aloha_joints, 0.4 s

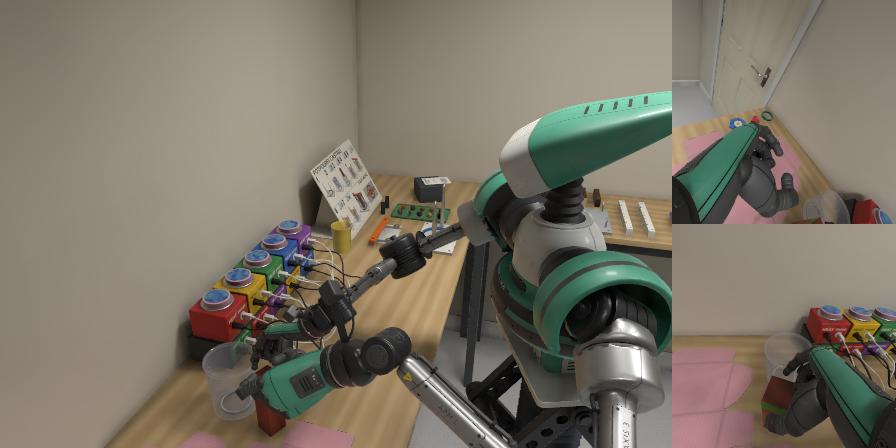R joints 59 15 -66 90 12 -88 116, 585 11 149, 37 34 -87, 70 -71 2, 41, tips 15 8 125, 15 84 125, 7 44 75, -10 40 66, -21 39 60. L joints 34 64 -16 121 54 -60 107, 545 235 353, 50 -73 -47, -76 -63 18, 15, tips 17 -26 106, 17 -68 107, 6 -44 74, -10 -40 66, -21 -39 60. Torso joints 345. Base. Camera 415 858 895, 1 -90 -43, -100 1 -4
[0.585, 1.119, -0.272, 2.114, 0.934, -1.053, 1.872, 0.16, 0.017, -0.026, 0.106, 0.017, -0.068, 0.107, 0.006, -0.044, 0.074, -0.010, -0.040, 0.066, -0.021, -0.039, 0.060, 1.023, 0.269, -1.158, 1.571, 0.202, -1.540, 2.016, 0.43, 0.015, 0.008, 0.125, 0.015, 0.084, 0.125, 0.007, 0.044, 0.075, -0.010, 0.040, 0.066, -0.021, 0.039, 0.060, 0.345, 0.000, 0.000, 0.000]

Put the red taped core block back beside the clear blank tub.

[0.585, 1.119, -0.272, 2.114, 0.934, -1.053, 1.872, 0.15, 0.017, -0.026, 0.106, 0.017, -0.068, 0.107, 0.006, -0.044, 0.073, -0.010, -0.040, 0.066, -0.021, -0.040, 0.060, 1.004, 0.266, -1.166, 1.554, 0.183, -1.515, 2.026, 0.43, 0.015, 0.008, 0.125, 0.015, 0.085, 0.125, 0.006, 0.044, 0.074, -0.010, 0.040, 0.066, -0.021, 0.039, 0.060, 0.345, 0.000, 0.000, 0.000]
